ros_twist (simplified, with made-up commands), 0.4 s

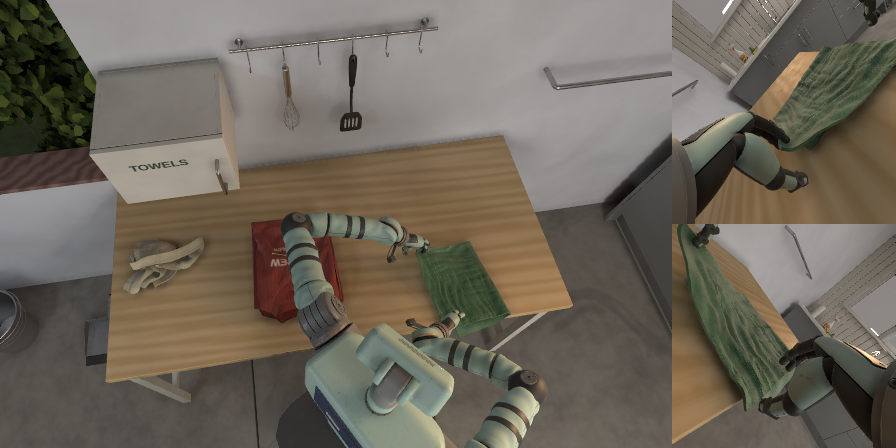R 413 53 866, 30 -2 -96, 95 -4 30, 52, tips 13 7 104, 18 72 106, 4 71 105. L 487 304 881, 7 -4 -100, -87 49 -9, 45, tips 13 -10 105, 18 -67 106, 3 -68 105. Base. Camera -133 -39 2335, 29 36 -89, 78 -62 0

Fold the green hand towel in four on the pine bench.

right_twist: {linear: {x: -0.011, y: -0.003, z: -0.005}, angular: {x: 0.06, y: -0.23, z: 0.56}}
right_gripper: {position: 0.054}
right_thumb: {thumb_x: 0.000, thumb_y: 0.000, thumb_z: 0.000}
right_index: {index_x: 0.000, index_y: 0.000, index_z: 0.000}
right_middle: {middle_x: 0.000, middle_y: 0.000, middle_z: 0.000}
left_twist: {linear: {x: 0.000, y: 0.000, z: 0.000}, angular: {x: 0.00, y: 0.00, z: 0.00}}
left_gripper: {position: 0.046}
left_thumb: {thumb_x: 0.000, thumb_y: 0.000, thumb_z: 0.000}
left_index: {index_x: 0.001, index_y: -0.003, index_z: 0.001}
left_middle: {middle_x: 0.000, middle_y: 0.000, middle_z: 0.000}
cmd_vel: {linear: {x: 0.000, y: 0.000}, angular: {z: 0.000}}
